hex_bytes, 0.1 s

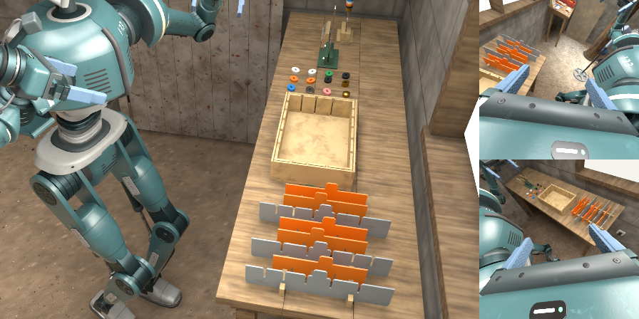R -282 490 742, 64 58 50, 63 -1 -78, 110. L -59 568 1214, -9 40 -91, -99 -14 4, 110. Base. Camera 1031, 0 67 74, 100 0 0

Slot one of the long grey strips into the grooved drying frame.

8008008008008008000008008008008008008000009287387FC
